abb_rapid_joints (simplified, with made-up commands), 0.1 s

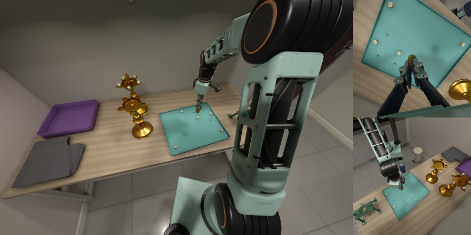R joints -10 29 5 98 -3 54 -58, 516 125 985, -1 1 -100, -96 26 1, 5. Torso joints 373. Base. Camera -6 151 1503, 61 13 -78, 21 -98 0
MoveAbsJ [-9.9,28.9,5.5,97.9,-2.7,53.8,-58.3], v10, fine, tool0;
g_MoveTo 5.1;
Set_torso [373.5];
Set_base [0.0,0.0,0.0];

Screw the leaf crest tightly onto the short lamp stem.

MoveAbsJ [-11.0,27.5,8.2,97.0,-4.0,56.4,-63.7], v200, fine, tool0;
g_MoveTo 0.0;
